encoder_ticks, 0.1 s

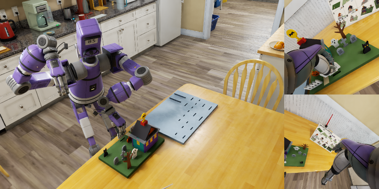R joints 152 60 -65 106 -89 115 -128, 419 -275 497, 0 0 -100, 99 -15 0, 96, tips 15 -12 123, 21 106 124, 4 106 125, -13 107 122. L joints 119 9 -111 112 48 -95 126, 462 -33 81, 8 3 -100, -95 -29 -8, 1, tips 16 -37 124, 24 -54 125, 6 -53 125, -10 -43 56. Torso joints 403. Base. Camera 1500 -505 1111, -71 44 -55, 56 83 -5
3773,2729,1308,3257,1033,3361,596,96,15,-12,123,21,106,124,4,106,125,-13,107,122,3398,2150,786,3325,2589,969,3482,1,16,-37,124,24,-54,125,6,-53,125,-10,-43,56,403,0,0,2048

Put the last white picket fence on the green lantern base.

3772,2729,1309,3258,1033,3361,596,96,15,-12,123,21,106,124,4,106,125,-13,107,122,3380,2147,774,3317,2564,975,3493,0,16,-50,119,22,-47,122,6,-46,121,-10,-43,56,403,0,0,2048
